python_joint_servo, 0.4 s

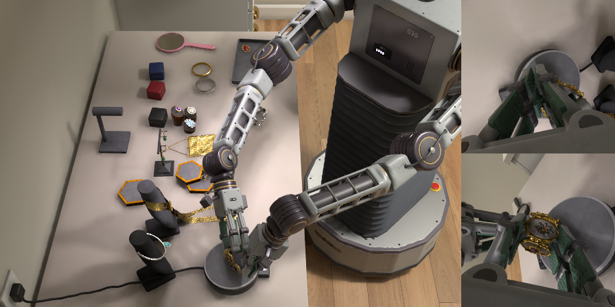R joints 70 5 -62 38 -77 39 -160, 853 80 98, 46 76 -46, 2 -53 -85, 47. L joints 76 7 -47 30 -125 73 65, 867 143 86, 35 -23 -91, 70 -58 42, 4. Torso joints 248. Camera 1389 686 1432, -42 -49 -76, -73 68 -2
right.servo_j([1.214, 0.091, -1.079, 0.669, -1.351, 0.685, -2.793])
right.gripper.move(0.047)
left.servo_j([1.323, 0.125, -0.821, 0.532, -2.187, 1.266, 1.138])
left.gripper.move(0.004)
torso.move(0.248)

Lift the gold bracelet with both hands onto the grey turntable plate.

right.servo_j([1.212, 0.093, -1.079, 0.675, -1.351, 0.684, -2.789])
right.gripper.move(0.038)
left.servo_j([1.323, 0.122, -0.825, 0.531, -2.192, 1.266, 1.144])
left.gripper.move(0.000)
